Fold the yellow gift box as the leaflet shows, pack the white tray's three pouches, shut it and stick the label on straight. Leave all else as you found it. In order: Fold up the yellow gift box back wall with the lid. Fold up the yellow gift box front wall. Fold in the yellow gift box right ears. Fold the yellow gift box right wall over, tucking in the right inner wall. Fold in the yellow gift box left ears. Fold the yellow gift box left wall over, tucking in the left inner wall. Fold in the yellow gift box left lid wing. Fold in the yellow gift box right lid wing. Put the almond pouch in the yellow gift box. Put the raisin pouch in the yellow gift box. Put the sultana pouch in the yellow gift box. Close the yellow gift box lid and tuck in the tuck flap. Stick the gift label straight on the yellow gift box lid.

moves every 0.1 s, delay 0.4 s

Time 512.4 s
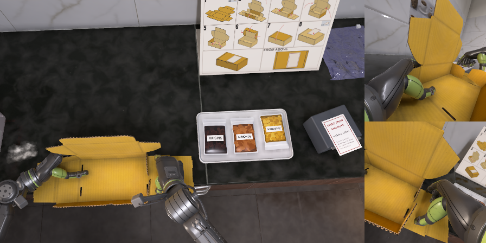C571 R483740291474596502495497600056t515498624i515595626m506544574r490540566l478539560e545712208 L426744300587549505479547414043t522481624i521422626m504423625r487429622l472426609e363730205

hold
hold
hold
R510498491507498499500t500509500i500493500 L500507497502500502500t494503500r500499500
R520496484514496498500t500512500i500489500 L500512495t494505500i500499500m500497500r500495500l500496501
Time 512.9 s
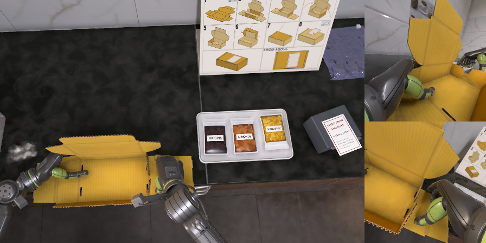C571 R483740291474596502495497600056t515498624i515595626m506544574r490540566l478539560e545712208 L426743300588548505479547414044t521482625i521422626m504423625r487429622l472426609e363730205

R524496480517495497500t500512500i500490500 L501512495501500502500t493509500i500495500m500493500r500489500l501492501
R523496481517494497500t500510500i500490500 Lt492513501i500494500m500492500r500487500l500487500
R522497482517494497500t500504500i500497500 Lt490516501l500490499
R521498483517494498500t501516498i501485498m500500498r500500498l501500498 Lt488518500
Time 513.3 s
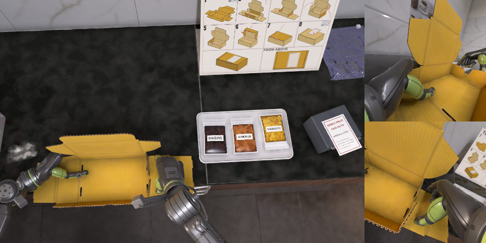C571 R488739288475596511492487599046t515505624i515589626m506544574r490540566l478539560e550713202 L425744299587548506479548415043t523479624i521420626m504423625r487427622l472425609e363731204

R516501483517496500500t500502500i500496500m499500500r500500499l501500500 Lt486521500
R511504482517498501500t501516498i502482497m500500498r500500498l500500499 Lt484523499
R507507482517498503500t499494501i499505501m500500501r500500501l500500501 Lt482525499
R506508483518498503500i499506500 Lt481526498
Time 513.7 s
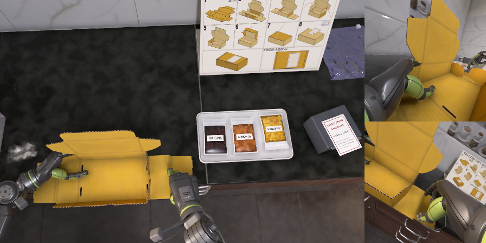C571 R496738282478592531483465592034t515514624i515581626m506544574r490540566l478539560e562712185 L425744299587549506479548415049t524479624i521415626m504415625r487415622l472413609e363731205

R506509483518498503500t499491501 Lt479528497
R507510483517499503500 Lt477529496
R507510483517499503500 Lt476531495i500500499
R507510484518499503500 Lt483524497
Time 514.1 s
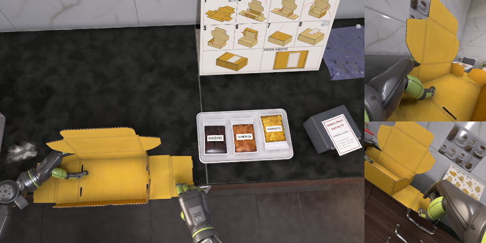C571 R501739275474581552480442579021t515522624i516572625m506543573r490540565l479539559e563717167 L425744300587549506479548415051t523481624i521414626m504415625r487415622l472412609e363731205

R507512486518499504500 Lt491509500i500501500m500501500
R506516488517499504500 Lt493501500i500504501m500503500
R504522495517499504500 Lt494497499i500506500
R502528501517499506500 L502510498t493501500i500506500m500505500r500503500l500502500
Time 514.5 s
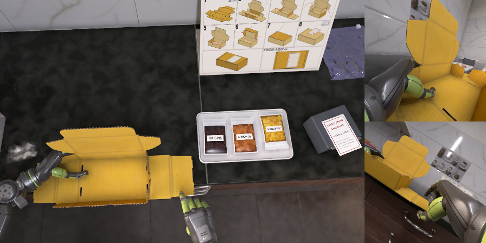C571 R504743267468561573481421558030t515516625i515578625m506544574r490540566l479539559e551729149 L425743300588548506479548414053t522483625i521415625m504415625r487415622l472412609e363730205

R500530505517498507500e462520520 Lt492502500i500507500m500507500r500512500l500512500
R499530508516498506500 Lt492504501r500512500l500513500
R493524524511498504500 Lm500504500r500510500l500510500
R489518538 Lt491505501
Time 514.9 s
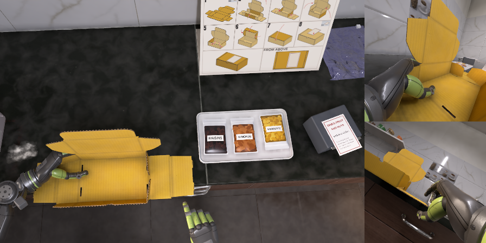C571 R505751264463538585486407535030t515516625i515579625m506544574r490540566l479539559e534738145 L425745299587549505478548415043t524476623i521418625m504418625r487415622l472413609e363731205

R491509529501500501500 Lt491506501
hold
Lt490506501i500503500
hold
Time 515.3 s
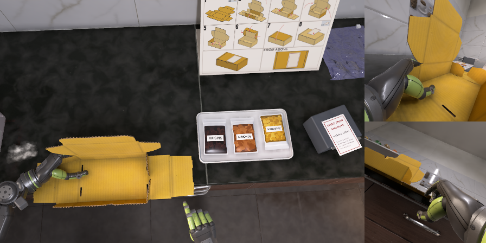C571 R503760272459520589491402519030t515516625i515578625m506544574r490540566l479539559e523743163 L425745299587549506478548415040t524477624i521419626m504424625r487427622l473425609e363731205

Lt490507501
hold
R501500501 Li500502499
R501501501 Lm500499500
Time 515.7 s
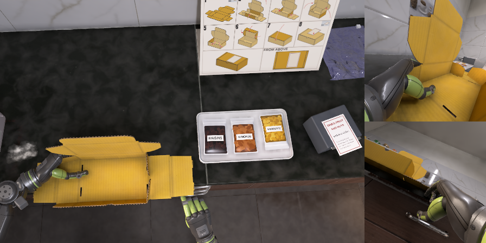C571 R502762276459520589492402518030t515516625i515578625m506544574r490540566l479539559e522743165 L425745299587549506478548415040t525477624i520420626m504425625r487428622l473426609e363731205

hold
hold
hold
R502479500496500498500
R502458499492500496500
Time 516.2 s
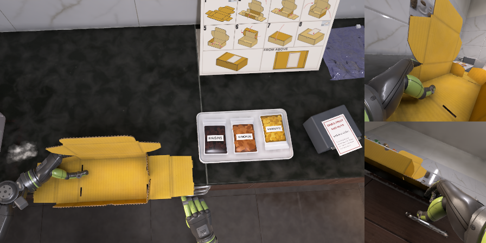C571 R502762277459520589492402519030t515516625i515578625m506544574r490540566l479539559e522743166 L425745299587549506478548415040t525477624i520420625m504424625r487428622l473426609e363731205

R497453497488501495500
R490458496486502494500
R485463496485504494500
R482468496485506494500
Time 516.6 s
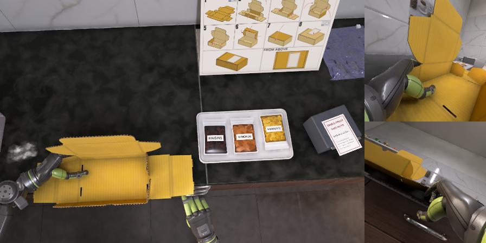C571 R503754277460527588489404524030t515516625i515578625m506544574r490540566l479539559e527742160 L425745299587549506478548415040t525477624i520420625m504424625r487428622l473426609e363731205

R481472497485507495500
R479476496485508495500
R476484494485510495500i500502501
R471491492486510496500e485509516
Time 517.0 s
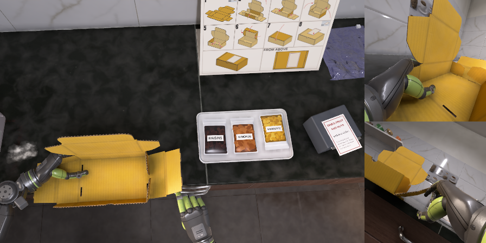C571 R496737274470552580482414549030t515516625i515577625m506544574r490540566l479539559e539737154 L425745299587549506479548415040t525477624i520420625m504424625r487428622l473426609e363731205

R463494493491507498500e471515516
R459494497495504498500e465516517
R466495509496500498500i501499500e474508526
R476496518495496499500e491499534
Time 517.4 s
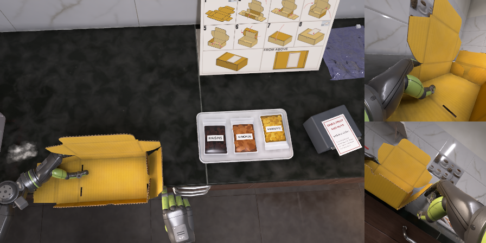C571 R487732272483567572485426566031t515515625i515579626m506544574r490540566l479539559e540737160 L425745299587549506478548415040t525477624i520420625m504424625r487428622l473426609e363731205

R486500516492492498500i501499500e511489536
R494502509489490497500
R498502506487489496500i501499499
R499503505487488495500
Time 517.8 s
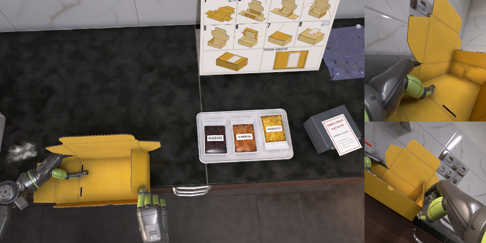C571 R473730274486573567485431571032t514515625i514579626m506544574r490540566l479539559e530740171 L425745299587549506478548415040t525477624i520420625m504424625r487428622l473426609e363731205

R499503505487488495500t501502499i501499499
R499503505487489495500
R499502504487491495500t501504499i501497500
R499502503488493494500t501508500i501493500m500500498r500500498l500500498
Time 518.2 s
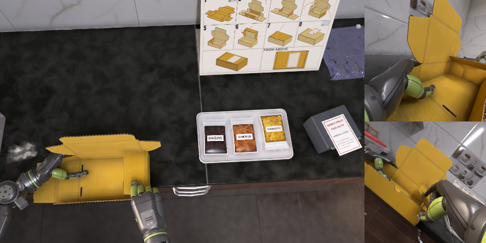C571 R471731276481585549467448579032t515514625i515579625m506544574r490540566l479539559e539732185 L425745299587549506478548415040t525477624i520420625m504424625r487428622l473426609e363731205

R499502503488494493500t500508500m500500497r500500497
R499502503488495494500t500509500i501492500m500500497l501500497
R499501501493497496500i500494500m500500497r500500497
R500500500t500503500i500496500m500500497r500500497l501501498
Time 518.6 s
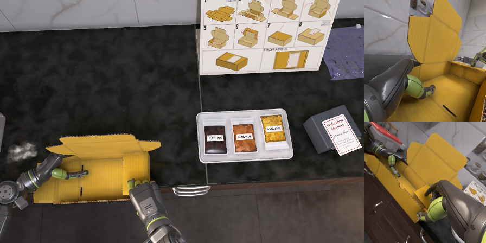C571 R471732277484594530454466582028t516517624i515576625m506544573r490540565l479539558e544723196 L425745299587549506478548415040t525477624i520420625m504424625r487428622l473426609e363731205

Rt500502500m500500497l500501498
Rr500501499
R501500501499500500500i500498500m500500501r500501500l500500501
R501501500499498500500t500501500i500499500m500500502r500500501
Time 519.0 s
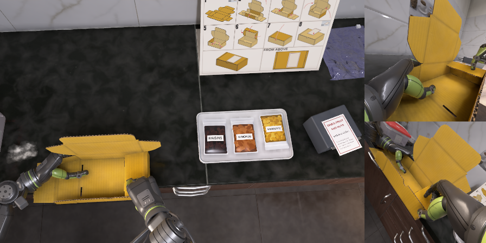C571 R470733277488597521449475583022t516521624i515572625m506544569r490540561l479540556e543719202 L425745299587549506478548415040t525477624i520420625m504424625r487428622l473426609e363731205

R503501500499493499500m500500503r500500502l500499502
R505500500499488499500r500500502
R506500500498486499500t499500500i500499500m500500502r500500502l500500501
R507500500498486499500l500500501
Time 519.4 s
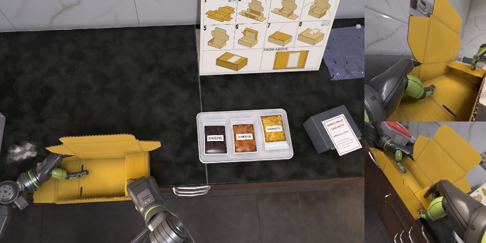C571 R471733277487597520447476581022t516521624i515573625m506544569r490541561l479540556e544719202 L425745299587549506478548415040t525477624i520420625m504424625r487428622l473426609e363731205

R507500500498486498500
R506500501498486498500m500500501r500500501
R504500503499486499500t498495500i500503500l501500501
R503501505500487500500t497500500i500497500
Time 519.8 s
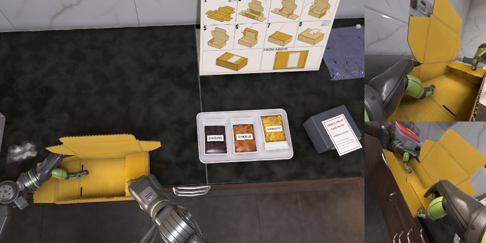C571 R473733277485598515431479569023t516521625i515574625m506543572r490541564l478539557e548714203 L425745299587549506478548415040t525477624i520420625m504424625r487428622l473426609e363731205

R501501506500487500500m500500501
R501500507500487500500
R500500507500487500500
R500501507500486500500
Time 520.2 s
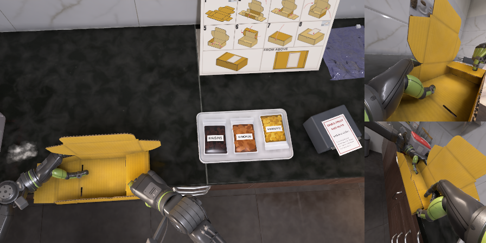C571 R474733278484598511420481556026t518518625i515576625m506543572r490541564l479539558e548711206 L425745299587549506479548415040t525477624i520420625m504424625r487428622l473426609e363731205

R498502509500485499500
R496502512501484499500
R494502512500483499500
R493502512500484499500
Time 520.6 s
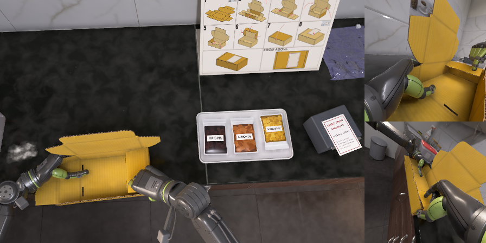C571 R474733280482598506409481537026t518518625i515573626m506543573r490541564l479539558e546709210 L425745300587549507479548415040t525476624i520419625m504424625r487428622l473426609e363731204

R492503511501486498500
R492503509501487497500
R491502508500488497500
R493501507500489497500t495503499i500505500
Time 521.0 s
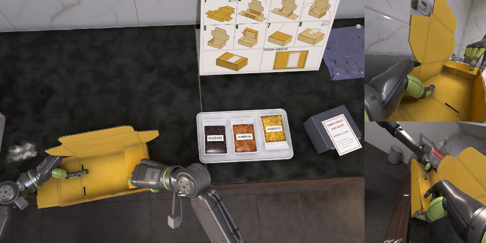C571 R473733284483599502403483517030t520512625i515573626m506543573r490541564l479539558e538705218 L425745300587549507480548415040t524476624i519418625m504424625r487428622l473426609e363731204

R494500504
hold
R499499500
Rt495511500i500494500
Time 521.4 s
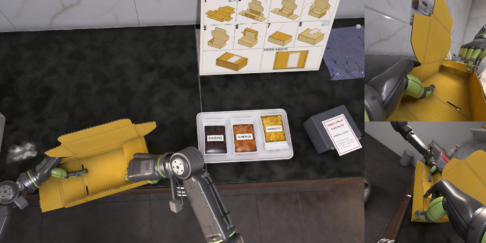C571 R471735287487599499401487500030t520514625i515573626m506543573r490541564l479539558e530701224 L425745300587549508480548415040t524476624i519418625m504424625r487428622l473426609e363731204

Rt496514499i501491499m500500499r500500499l500500499
R499500501501499499500t496518498i501487498m500500497r500500498l500500498
R500502502501499498500t496517498i501488498r500500497
R501503503500498496500t496515497i501489498m500500497l500500498
